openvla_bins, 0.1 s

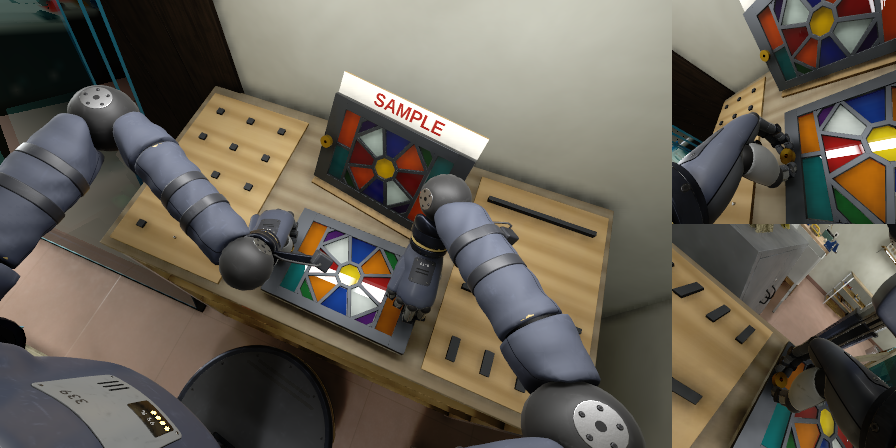R 145 140 662, 3 42 91, -33 86 -39, 20, tips 15 28 124, 24 63 125, 7 63 126, -10 40 66, -22 39 60. L -96 42 714, 2 42 91, -7 91 -42, 18, tips 16 -28 125, 24 -61 126, 6 -62 127, -10 -40 66, -21 -39 60. Base. Camera 708, -3 -42 -91

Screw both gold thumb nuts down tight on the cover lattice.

128 128 128 129 146 165 45 128 132 127 128 128 128 128 127 127 128 128 128 128 128 128 128 128 128 129 145 164 6 129 122 126 127 131 126 128 131 127 128 128 127 128 128 127 128 128 128
